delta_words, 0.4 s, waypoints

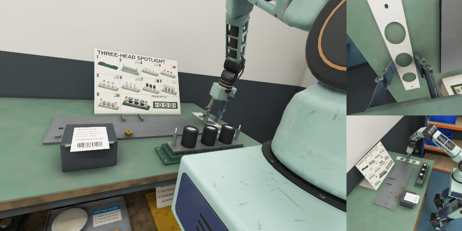R 236 268 800, -8 98 19, -92 0 -39, 59. Base. Camera 291, 5 33 94, 99 -15 0

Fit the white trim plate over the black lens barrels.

R left 5 up 99 near 16 ccw 5 close 10 B500500500
